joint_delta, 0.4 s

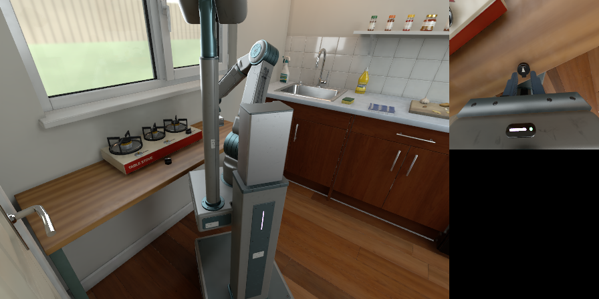R joints 58 26 76 135 -37 44 33, 393 45 66, 1 1 -100, 19 -98 -1, 27. Torso joints 428. Base. Camera -701 273 605, 85 -23 -48, -26 -97 0

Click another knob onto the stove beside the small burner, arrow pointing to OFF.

R451519451524440466544500 T501
